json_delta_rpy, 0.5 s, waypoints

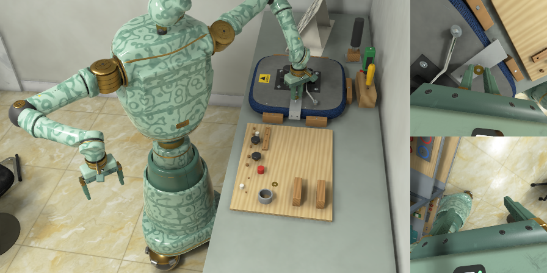R 359 -407 202, -1 0 -100, 0 -100 0, 110. L 213 537 101, 1 0 -100, -4 -100 0, 23. Base. Camera 1500 -601 1367, -67 35 -66, 51 86 -6

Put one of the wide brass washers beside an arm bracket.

{"right": {"position": {"x": -0.3, "y": -0.4, "z": -0.1}}, "left": {"position": {"x": -0.3, "y": 1.9, "z": -9.1}, "rotation": {"roll": 0.1, "pitch": 0.0, "yaw": 0.0}, "grip": 0.19}, "base": {"forward": -0.1, "left": 0.1, "turn_left": 0.0}}
